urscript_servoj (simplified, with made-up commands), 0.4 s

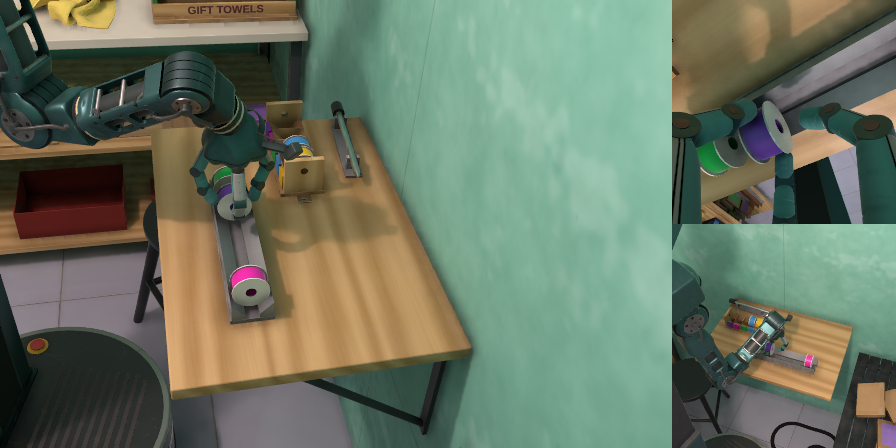R joints 15 4 116 34 -96 131, 424 -30 909, 0 0 -100, -71 -71 0, 47, tips 0 -36 152, 21 12 149, -31 18 152. Torso joints 742. Base. Camera 550 -903 1610, 3 77 -64, 100 3 8
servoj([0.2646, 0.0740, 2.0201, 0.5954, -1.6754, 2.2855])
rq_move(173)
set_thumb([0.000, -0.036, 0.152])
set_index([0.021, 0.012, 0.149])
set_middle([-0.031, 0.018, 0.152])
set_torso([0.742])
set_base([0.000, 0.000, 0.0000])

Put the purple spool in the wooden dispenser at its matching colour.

servoj([0.1761, 0.1531, 2.1382, 0.5672, -1.8073, 2.4573])
rq_move(199)
set_thumb([0.000, -0.028, 0.150])
set_index([0.020, 0.012, 0.149])
set_middle([-0.021, 0.012, 0.149])
set_base([0.000, 0.000, -0.0003])
